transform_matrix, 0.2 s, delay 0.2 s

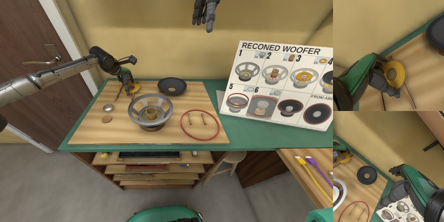R 566 -160 326, 0 0 -100, 100 0 0, 96, tips 15 -12 123, 21 106 124, 4 106 125, -13 107 122, -28 104 102. L 707 123 30, -1 -11 -99, -100 10 0, 72, tips 16 12 123, 16 -105 123, 6 -44 74, -10 -40 66, -21 -39 59. Camera 170 -10 377, 69 -9 -72, -11 -99 2
right matrix: 0.000 1.000 -0.002 0.566 1.000 0.000 0.000 -0.160 0.000 -0.002 -1.000 0.326; gripper: 0.096; thumb: 0.015 -0.012 0.123; index: 0.021 0.106 0.124; middle: 0.004 0.106 0.125; ring: -0.013 0.107 0.122; little: -0.028 0.104 0.102
left matrix: -0.098 -0.995 -0.012 0.707 -0.989 0.099 -0.110 0.123 0.111 0.001 -0.994 0.030; gripper: 0.072; thumb: 0.016 0.012 0.123; index: 0.016 -0.105 0.123; middle: 0.006 -0.044 0.074; ring: -0.010 -0.040 0.066; little: -0.021 -0.039 0.059

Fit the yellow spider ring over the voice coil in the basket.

right matrix: 0.000 1.000 -0.001 0.565 1.000 0.000 0.000 -0.159 0.000 -0.001 -1.000 0.326
left matrix: -0.099 -0.995 -0.010 0.707 -0.989 0.099 -0.111 0.122 0.111 -0.001 -0.994 0.021; thumb: 0.015 0.012 0.123; index: 0.016 -0.106 0.124; middle: 0.006 -0.043 0.075
